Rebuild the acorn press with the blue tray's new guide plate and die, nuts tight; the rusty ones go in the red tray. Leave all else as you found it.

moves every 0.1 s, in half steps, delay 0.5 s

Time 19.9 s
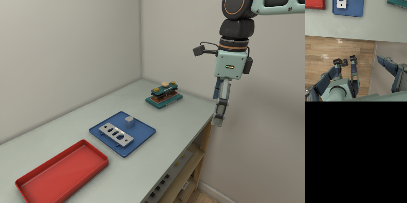C531 R547570353500600501532499595138e595499279

hold
R500496500
R500488500e500488500
R500478500e500476500
R500468500e500464500
R500458500e500458500
R500448500e500456500
R500448500e500458500
R500454500e500460500
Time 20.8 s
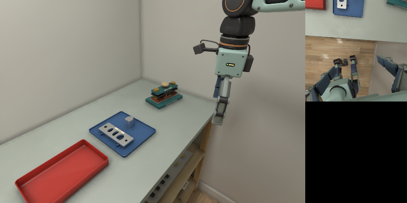C531 R547568353500600501532499595138e595498279

R500458500e500460500
R500460500e500460500
R500462500e500460500
R500462500e500460500
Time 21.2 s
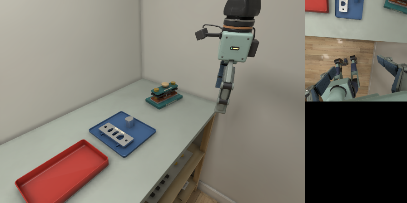C531 R547558353499600501532499595138e595489279

R500462500e500460500
R500460500e500458500
R500460500e500458500
R500460500e500458500
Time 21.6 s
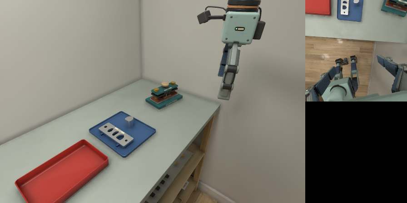C531 R547548353499600501532499595138e595480279

R500456500e500458500
R500458500e500458500
R500458500e500458500
R500460500e500458500
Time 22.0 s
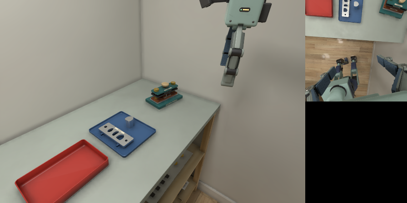C531 R547540353499600501532499595138e595471279

R500460500e500458500
R500464500e500458500
R500472500e500460500
R500486500e500476500
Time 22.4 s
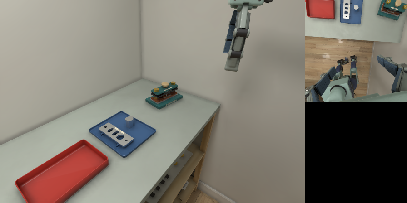C531 R547531353500600501532499595138e595462279

hold
R500498500
hold
hold
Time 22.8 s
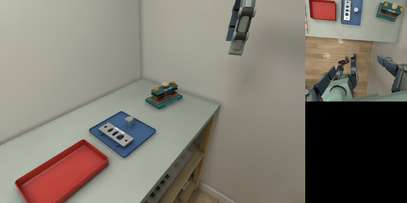C531 R547522353500600501532499595138e595453279

hold
R488510497504502501500
R473522491509506506500
R455536484513510510500
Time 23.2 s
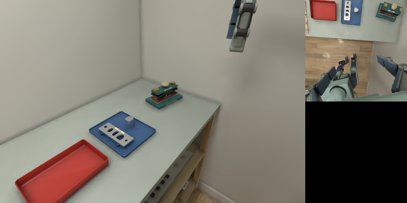C531 R547521353500600501532500595138e595450279

R439548480519514512500
R429558478520516514500
R423562476521516517500
R422564475522516520500
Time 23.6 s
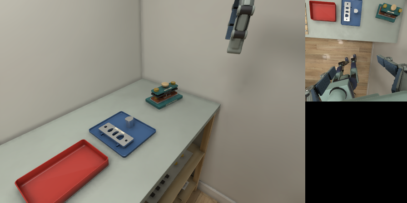C531 R545523352499600503533498594138e595450278

R423564476522518520500
R423564478522518520500
R421564477522516522500
R419564476521516523500
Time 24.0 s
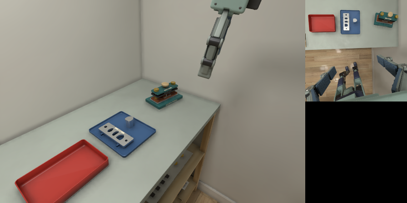C531 R533532349491599515542490590138e597449274

R421562477521514523500
R427558477519512523500
R435552478516510519500
R452536485511508515500
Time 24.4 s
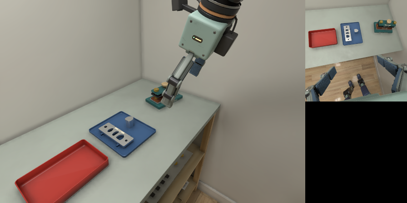C531 R514548343480592534557483580138e596449273

R469522492508504512500
R486510497504502506500
hold
hold
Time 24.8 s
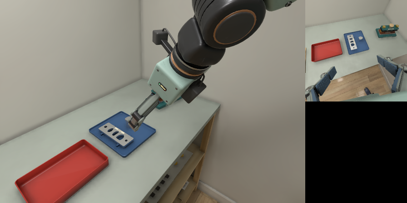C531 R498561337470582549568482571138e585451276

hold
hold
hold
B503497497
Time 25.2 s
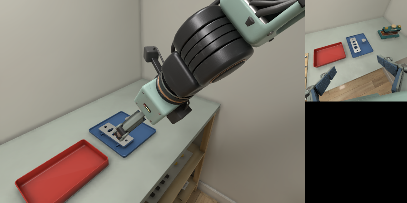C531 R492566335467578554571484568138e577453276

B509492492
B515485485
B521480480
B525475475
B529471471
B532467467
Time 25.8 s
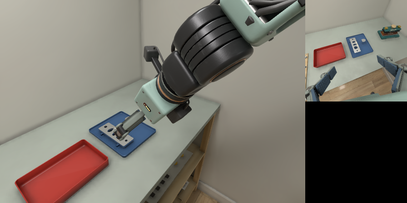C531 R492565336467578554572484568138e577453277

B535465465
B536464464
B536464464
B535464465
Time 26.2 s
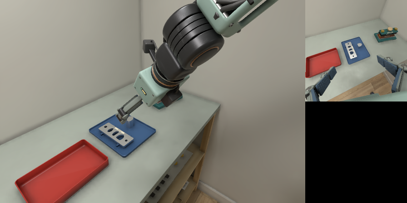C531 R491566353470578556575484564138e573453289

B533466467
B530470470
B527474473
B523478477
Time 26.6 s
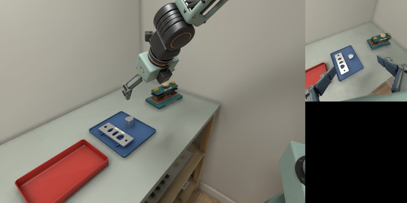C531 R492566385476578558582484556138e567453312

R500500500 B518482483
B511489489
B506495494
hold
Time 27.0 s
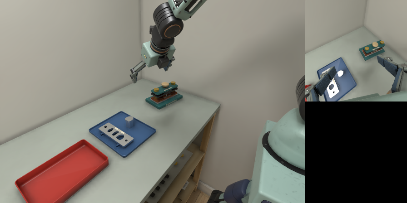C531 R496566415482578560587484547138e563453335

hold
hold
hold
hold
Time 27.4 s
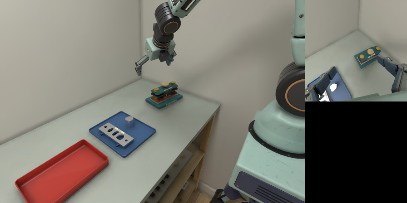C531 R500566432485578561589484542138e562453348

R502496506496504502460
R503496512488508503460
R504520528474518507460
R506548544461528510460
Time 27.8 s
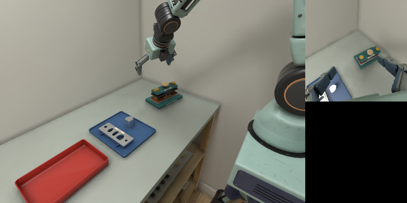C531 R500566432486578561589484542138e562453349

R507568554453536509460
R509574559450542507460
R509576559450546505460
R507574556452544501462
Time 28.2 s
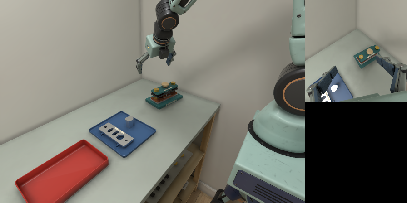C531 R500565434487581557591488539127e562453350

R505570548458538498500
R504562538470530498500
R503546522486518499500
R502530508496506500500
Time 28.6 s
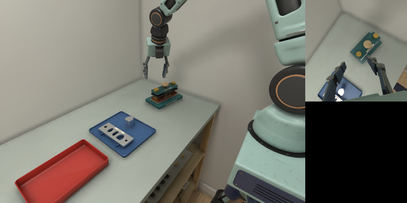C531 R502580446495596528599502512070e556462370

R500514500
hold
hold
hold
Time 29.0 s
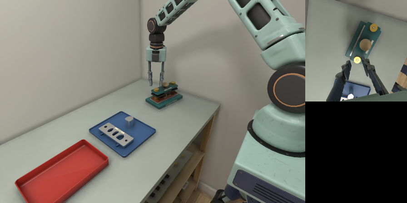C531 R503595456500600500599500485039e551481393

hold
hold
hold
hold
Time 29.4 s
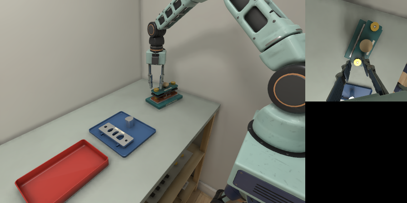C531 R503598456500600500599500484039e550485396

R502508496e508500502
R504514492
R504516492
R502514496
R502510498
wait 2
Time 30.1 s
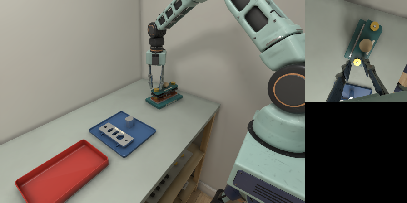C531 R504599456500600500599500484039e551485396

R500500502500500500460
hold
hold
hold
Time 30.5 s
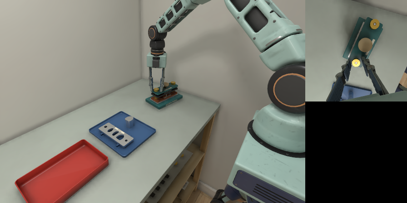C531 R504601455500600500599500484039e551485396

hold
hold
hold
hold
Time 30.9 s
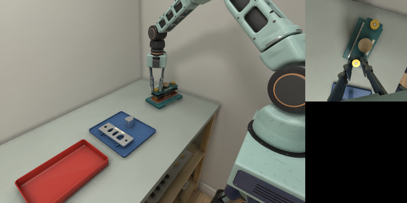C531 R504601455500600500599500484027e551485397

R500500498500454500500
R500500498500408500500
R500500500500392500500
R502500500498390500500
R502500500498390500500
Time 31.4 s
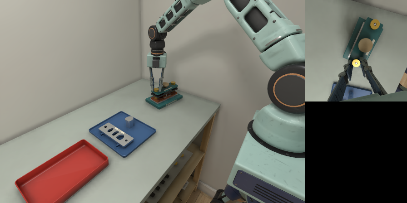C531 R504601455500600500599500484026e551485397

R502500500498398500500e531510520
R502500500498436500500
hold
hold
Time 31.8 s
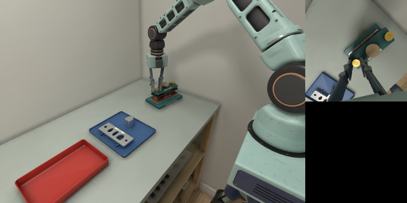C531 R504601455500600501593500537026e554486399

R502500500500500500500
hold
hold
R502500500500502500512
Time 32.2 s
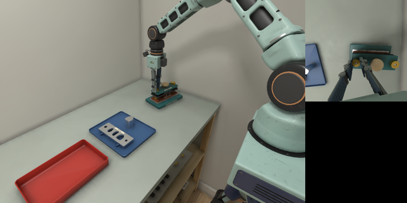C531 R504601455500600501551499586026e559487402

R496500504
R477500513
R459500520
R465502516
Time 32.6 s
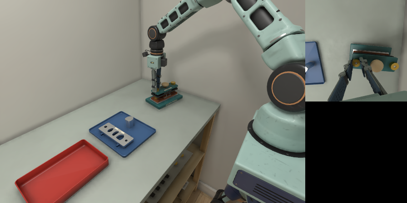C531 R504601455500600501547499589026e559488402

R481500511
R494500504
hold
R498500500500500500462
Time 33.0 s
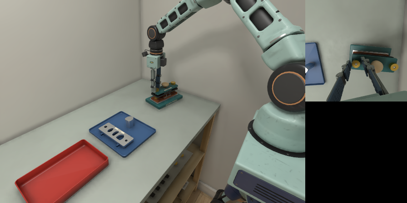C531 R502601456500600501547499588038e558489403

hold
R500500500
hold
hold
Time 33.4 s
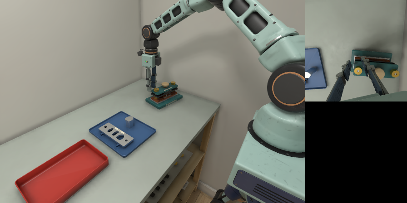C531 R497601459500600500547499588038e554493404

hold
R500500496500502502500
R501500484500516500500
R504500472500530500500
